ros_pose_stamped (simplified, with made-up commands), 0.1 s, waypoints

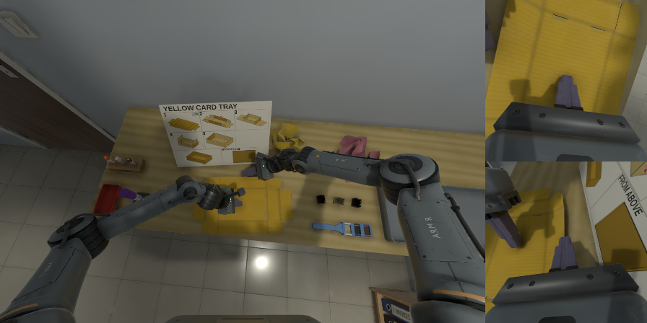R 472 -14 826, -7 78 -62, 100 10 1, 0. L 346 18 799, 3 -46 -89, -100 -7 0, 0. Base. Head 0 69. Camera 216 0 1630, 36 0 -93, 0 -100 0
right_pose: {position: {x: 0.4720, y: -0.0142, z: 0.8257}, orientation: {x: -0.602, y: -0.668, z: -0.298, w: 0.321}}
right_gripper: {position: 0.0000}
left_pose: {position: {x: 0.3458, y: 0.0181, z: 0.7987}, orientation: {x: 0.710, y: -0.662, z: 0.175, w: 0.164}}
left_gripper: {position: 0.0000}
base: {forward: 0.0000, left: 0.0000, turn_left: 0.000}
head: {pan: -0.001, tilt: 1.200}

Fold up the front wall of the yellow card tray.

right_pose: {position: {x: 0.4850, y: -0.0139, z: 0.8009}, orientation: {x: -0.601, y: -0.667, z: -0.296, w: 0.324}}
left_pose: {position: {x: 0.3439, y: 0.0172, z: 0.7938}, orientation: {x: 0.712, y: -0.657, z: 0.181, w: 0.166}}
left_gripper: {position: 0.0001}
base: {forward: 0.0004, left: -0.0004, turn_left: 0.001}
head: {pan: 0.004, tilt: 1.200}
